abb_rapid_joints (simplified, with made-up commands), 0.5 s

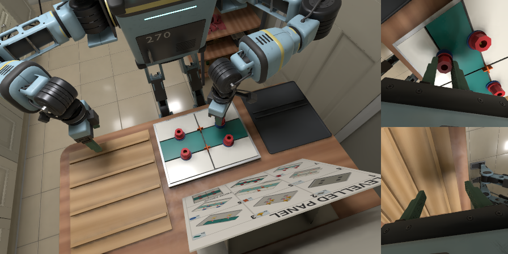R joints 116 74 -88 125 91 -91 -40, 400 -346 106, 1 1 -100, -100 0 -1, 81. L joints 119 25 -100 107 90 -81 -52, 447 68 63, 1 -1 -100, 72 -69 1, 28. Torso joints 420. Base. Camera 811 -108 701, -50 9 -86, 30 95 -7
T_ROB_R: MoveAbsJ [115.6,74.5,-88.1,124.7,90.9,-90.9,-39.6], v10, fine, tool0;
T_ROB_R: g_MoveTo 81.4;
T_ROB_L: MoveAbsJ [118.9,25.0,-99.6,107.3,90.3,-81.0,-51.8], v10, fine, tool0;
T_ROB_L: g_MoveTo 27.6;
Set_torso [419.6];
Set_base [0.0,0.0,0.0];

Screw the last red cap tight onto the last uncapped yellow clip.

T_ROB_R: MoveAbsJ [115.6,74.4,-88.1,124.7,91.0,-90.9,-39.6], v10, fine, tool0;
T_ROB_L: MoveAbsJ [118.4,25.1,-99.1,107.4,89.7,-81.2,-117.3], v10, fine, tool0;
T_ROB_L: g_MoveTo 0.0;
Set_base [-0.1,-0.1,0.0];
